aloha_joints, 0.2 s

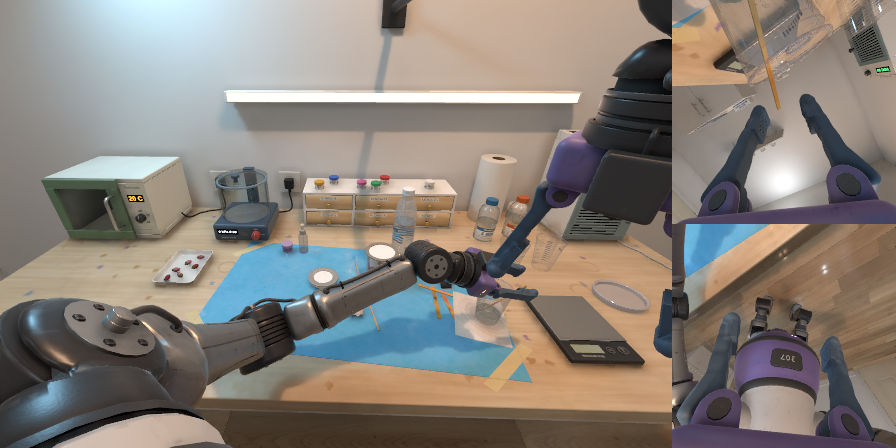R joints 116 1 -80 84 -65 102 -91, 371 67 353, 0 0 -100, 0 -100 0, 100. L joints 38 27 -31 87 61 -37 -38, 684 149 135, 74 -60 -29, 67 68 29, 40. Torso joints 204. Camera 102 66 519, 60 64 -48, 73 -69 0
[0.658, 0.474, -0.534, 1.512, 1.062, -0.641, -0.662, 0.40, 2.026, 0.011, -1.395, 1.470, -1.126, 1.777, -1.596, 1.00, 0.204]

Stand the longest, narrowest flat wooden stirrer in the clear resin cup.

[0.655, 0.476, -0.533, 1.519, 1.059, -0.642, -0.657, 0.40, 2.026, 0.011, -1.395, 1.470, -1.126, 1.777, -1.596, 1.00, 0.204]
